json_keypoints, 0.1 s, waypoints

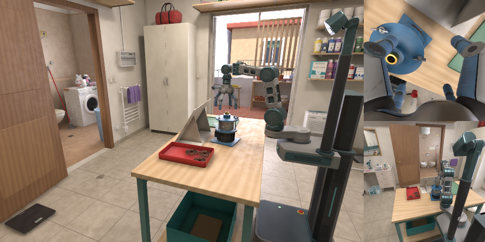R 548 -40 250, 0 0 -100, -28 -96 0, 143, tips 0 -81 158, 81 0 158, 0 81 158, -80 0 158. Base. Camera 291 1434 585, 36 -88 -29, -93 -38 -1
{"arm": {"points": [548.1, -40.9, 370.1, 570.9, 37.8, 250.4, 524.9, -118.6, 249.8], "thumb": [0.0, -81.2, 157.8], "index": [81.0, 0.0, 157.9], "middle": [0.0, 80.8, 157.8], "ring": [-80.2, 0.0, 157.9]}, "base": [0.0, 0.0, 0.000]}

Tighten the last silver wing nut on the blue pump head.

{"arm": {"points": [546.8, -39.2, 365.2, 532.8, 24.8, 245.3, 561.0, -102.8, 245.2], "thumb": [0.0, -62.4, 157.6], "index": [64.1, 0.0, 157.6], "middle": [0.0, 62.8, 157.6], "ring": [-61.9, 0.0, 157.5]}, "base": [-0.1, 0.0, 0.000]}
